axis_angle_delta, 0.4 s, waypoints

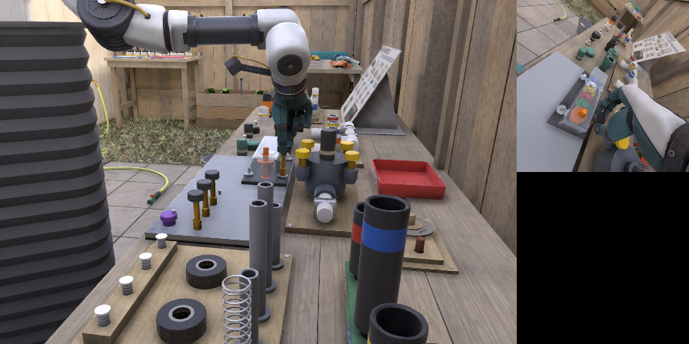R 500 -429 94, 0 0 -100, 55 84 0, 18, tips 13 28 124, 24 61 126, 6 60 125, -10 40 62, -21 39 56. Base. Camera 127 -1180 326, 36 87 -33, 92 -38 0

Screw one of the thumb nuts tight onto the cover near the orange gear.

position: -0.2 0.1 0.0; rotation: -0.01 -0.01 -1.00 35.6; gripper: 0.2; thumb: 0.7 3.1 -1.2; index: -0.3 -1.6 -0.6; middle: 0.0 -1.6 -0.8; ring: 0.0 0.1 -0.5; little: 0.0 0.1 -0.3
base: 0.0 0.0 0.0
